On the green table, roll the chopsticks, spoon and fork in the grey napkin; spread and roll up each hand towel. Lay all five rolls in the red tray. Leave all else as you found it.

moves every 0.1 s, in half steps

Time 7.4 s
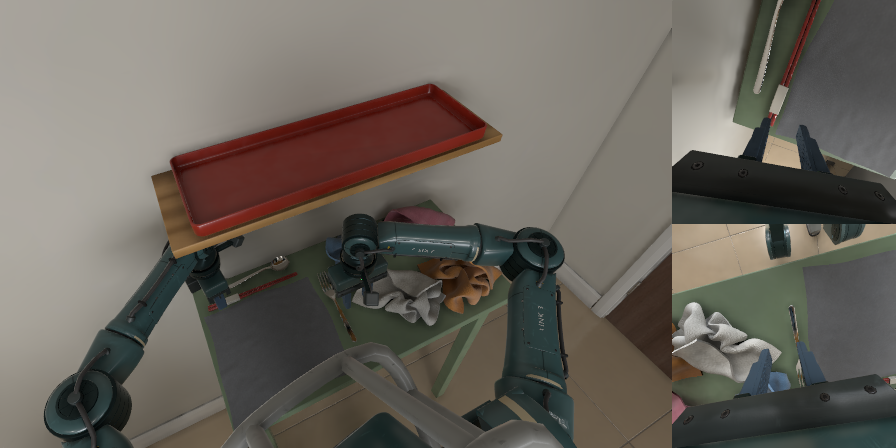C548 R507689361500600500410500456036e582641354 L431697369498600504554504416036e414644294

R503506507 L523502533502526501500
L514502522502516501500
hold
R500500500
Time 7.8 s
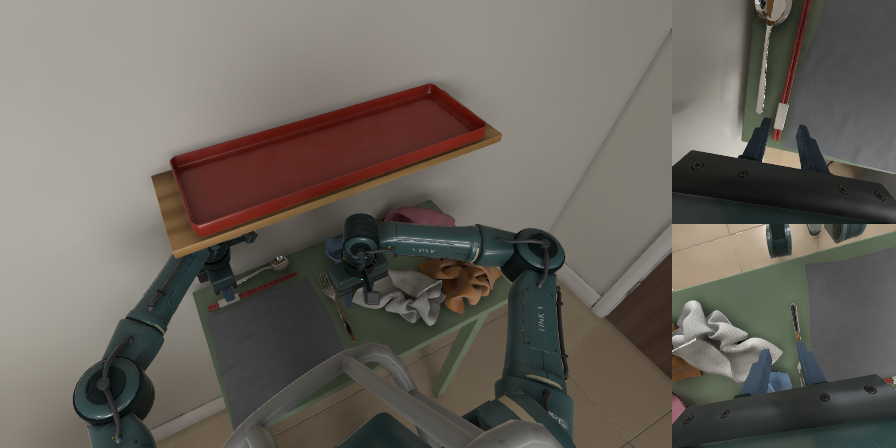C548 R507690362500600500410500456036e583642354 L435697374498600505543505410036e420644298

hold
R499502502500500500492 L500502500500500500496
R483516510500502500500 L502510504498500499500
R465532520 L504518508
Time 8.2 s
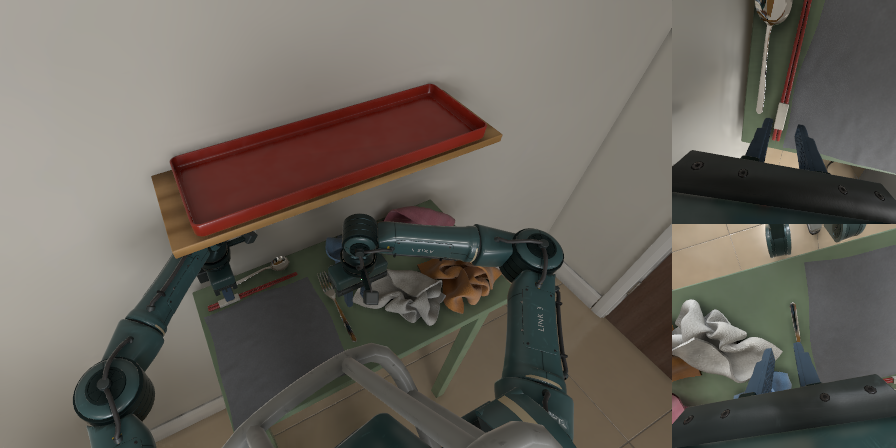C548 R506691363500600500410500457028e581642354 L435698374498600505544505410032e421644298

R457540524500502500500 L505524511
R460544523500504500500 L505526511497500501500
R472552517e471518507 L503530507
R485560511e485520504 L503534502
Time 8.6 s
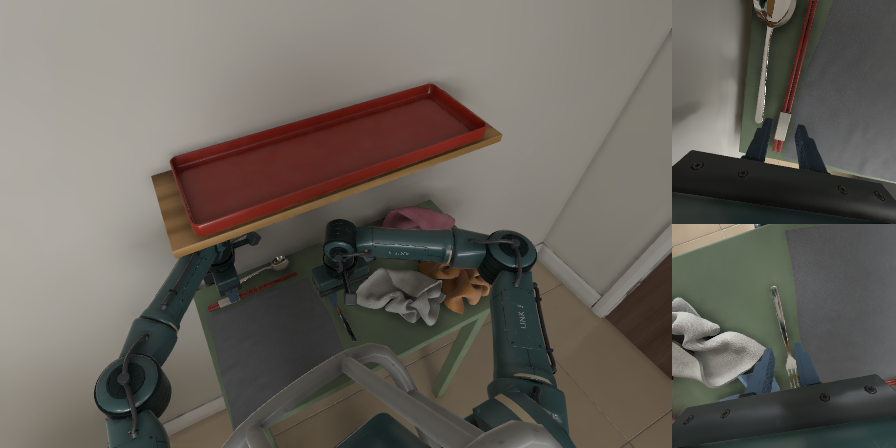C548 R498701368500600499409500459028e573646357 L436704376498600503544503410032e425648300

R494544505e494514501 L500528500
R499526502 L500518500
R500514500 L498512499
R500510500 L498506499
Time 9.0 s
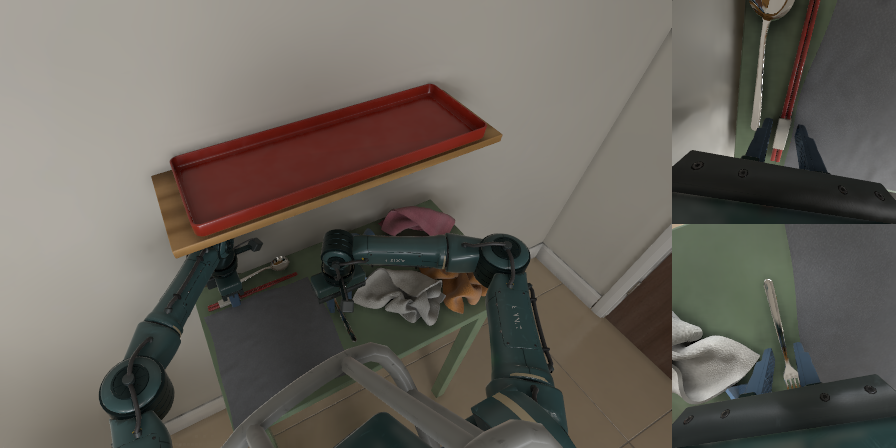C548 R497708368500600500409500459028e572648357 L436708376498600503544504410032e425650300

hold
R500502500 L500502500
hold
hold
R500500500500500500496 L500500500500500500496
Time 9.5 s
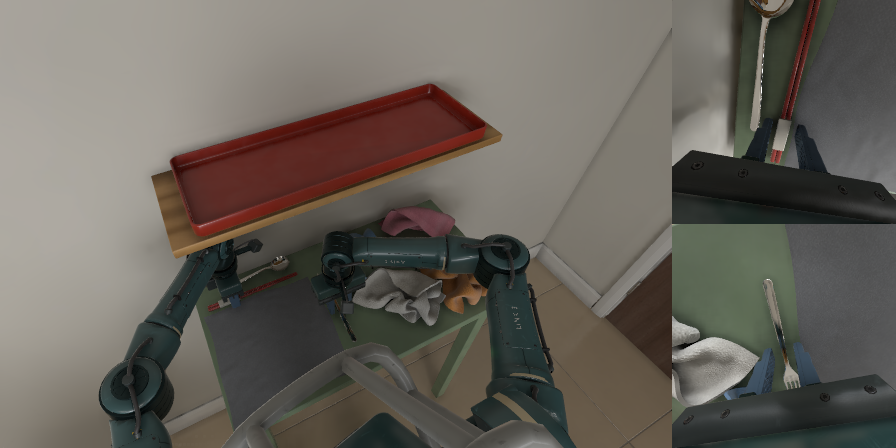C548 R497709368500600500409500459028e572649357 L436709376498600503544504410032e425650300

hold
L500500500500500500496
R500500500500500500496
L500500500500500500496
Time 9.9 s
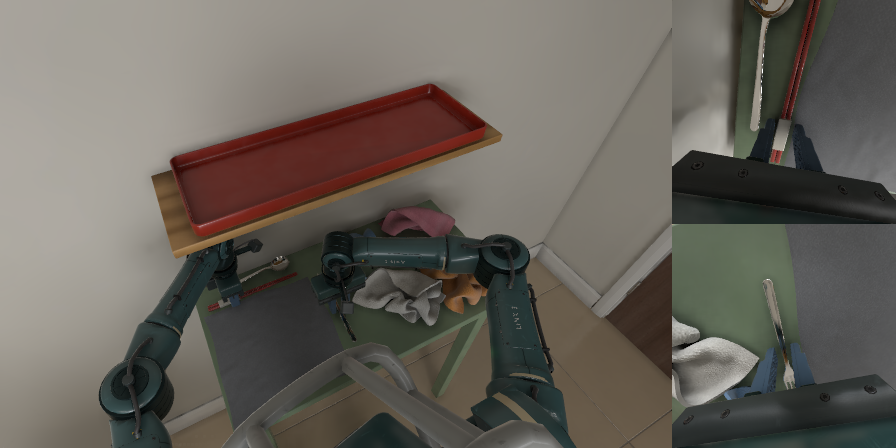C548 R497709368500600500409500459020e572649357 L436709376498600503544504410026e425650300

R500500500500500500496
L500500500500500500496
R500500500500500500496
L500500500500500500496
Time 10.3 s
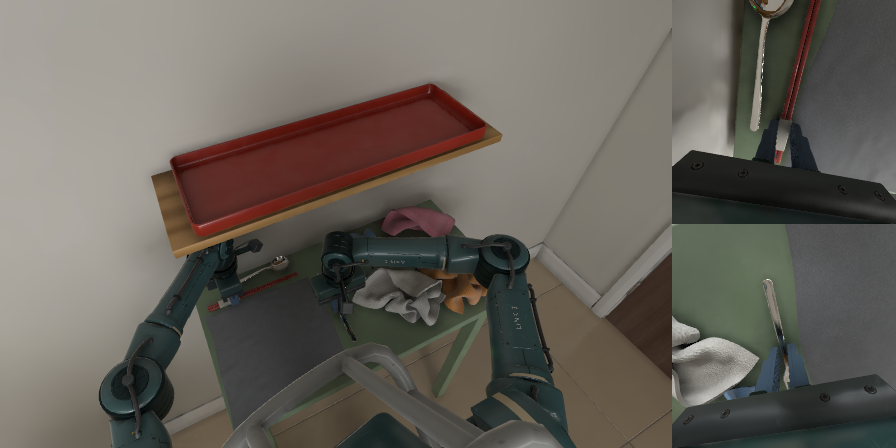C548 R497709368500600500409500459012e572649357 L436709376498600503544504410018e425650300

R500500500500500500497
hold
R500500500500500500497
L500500500500500500496
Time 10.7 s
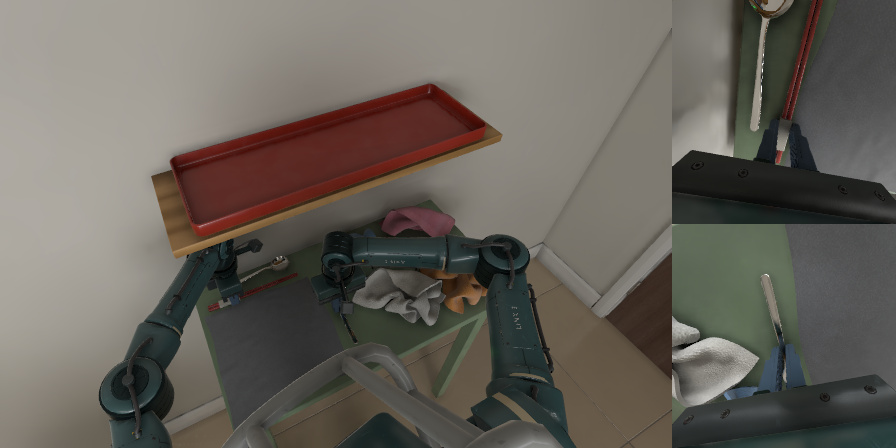C548 R497709368500600500409500459007e572649357 L436709376498600503544504410016e425650300

hold
hold
hold
R502484497 L501490498
R503470495 L503478495
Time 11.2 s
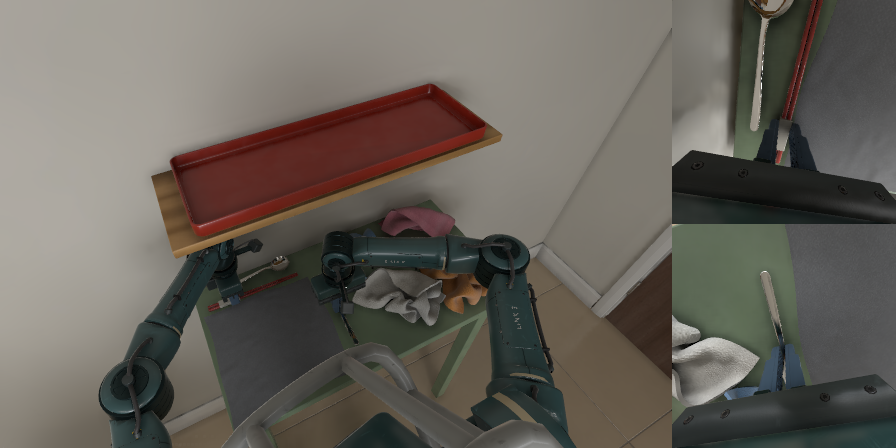C548 R497708368500600500409500459006e572648357 L436708376498600503544504410016e424650300

R503462492 L503472492
R504464491 L505476489
R511468488500506500500 L518482471499500497500
R516474484500510500500 L528488449
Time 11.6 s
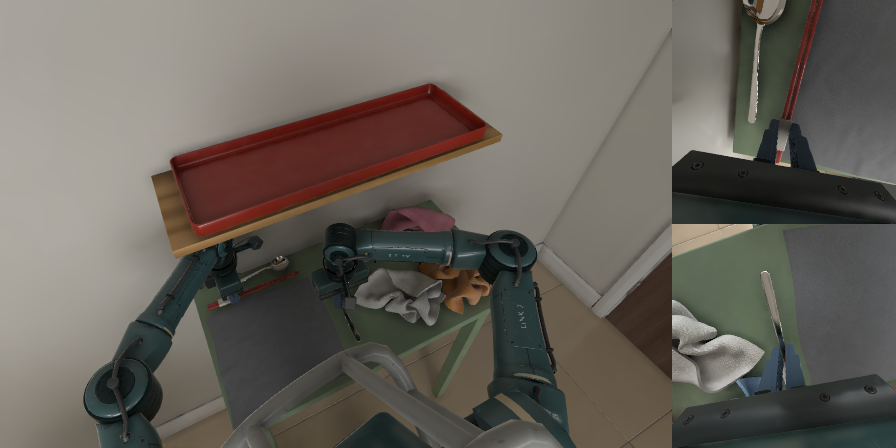C548 R499700366500600500408500460006e574645356 L438703373499600503544503410016e420647298

R518476481500512500500 L532492435498500499500e446486466
R518476481500514500500 L534494433e455486470
R519478479500514500500 L534494433e463484472
R520480482500514500500 L534494433497500498500
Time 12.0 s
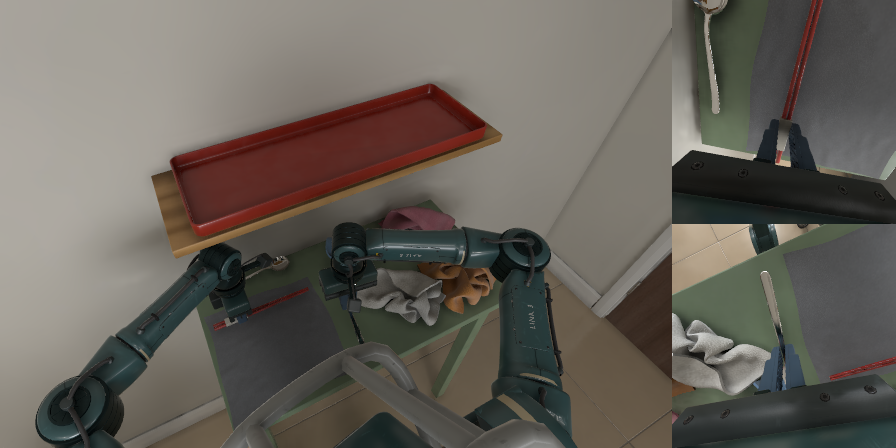C548 R502696362500600500405500468006e578643355 L444702360499600503544503410016e409644291

R518482488500518500500 L534498433
R515488493500524500500 L534504436
R515492496500528500500 L534508436497500498500
R515494496500528500500 L534508436
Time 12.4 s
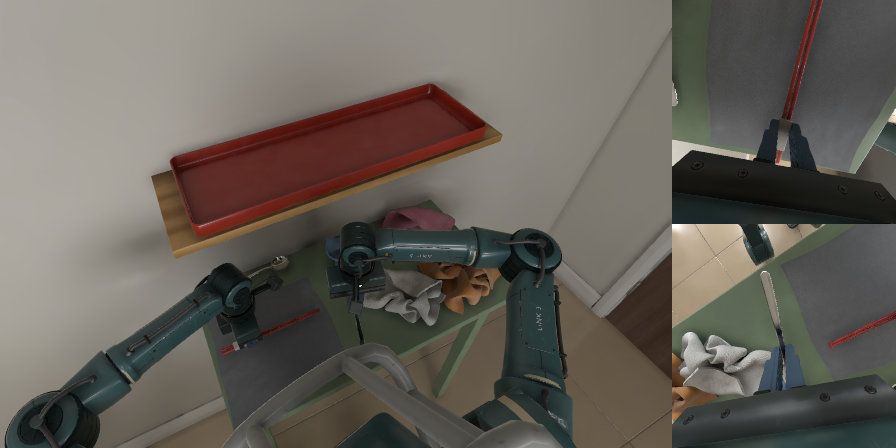C548 R506693360500600500401500483006e582642354 L451702346499600502544502410016e404644286

R515492496500528500500 L532508435
R514492497498526499500 L532508439e487496487
R511496498498522499500 L523514460
R507500500500520500500 L510520482
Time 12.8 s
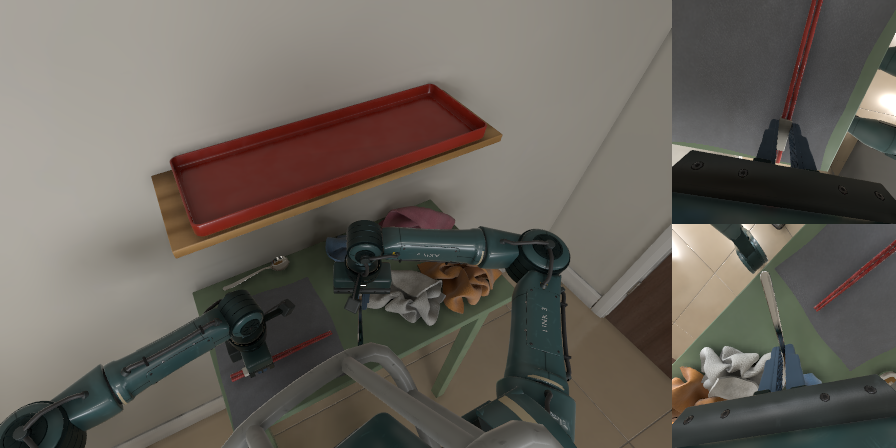C548 R509691359500600500400500505006e585641353 L458704332500600501544501410016e401644283

R507500500500518500500 L503524492
R506500502500514500500 L502520494
R503500499500508500500 L502512497
R500500500
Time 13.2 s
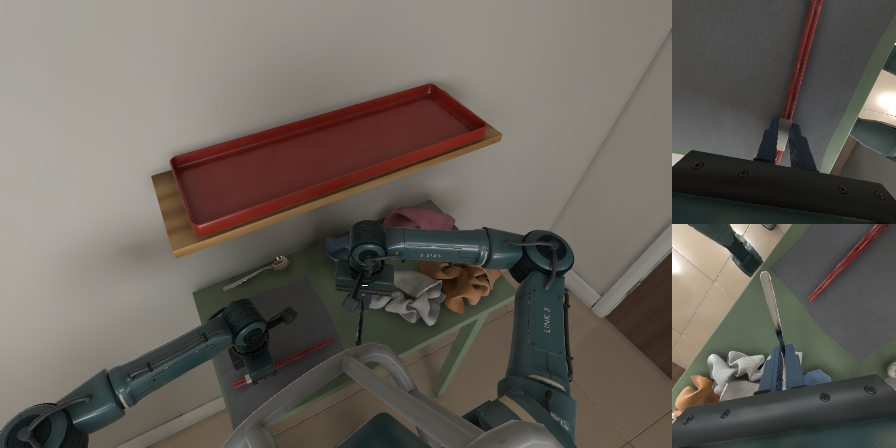C548 R510691359500600500401500515006e586642353 L458708331500600501544500410016e401646283

hold
L500500500
L500500500500500500510
L500500500500500500508
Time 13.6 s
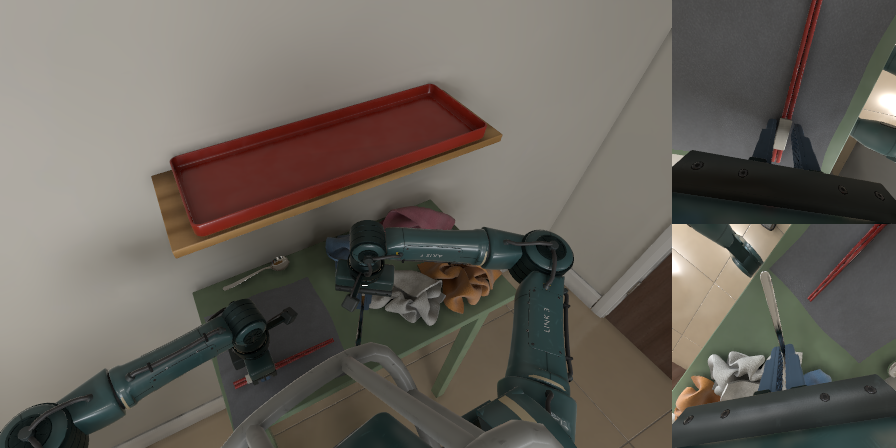C548 R510691359500600500401500515006e586642353 L459708331500600501544500410026e401646283

hold
hold
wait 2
L499484509
L497468522
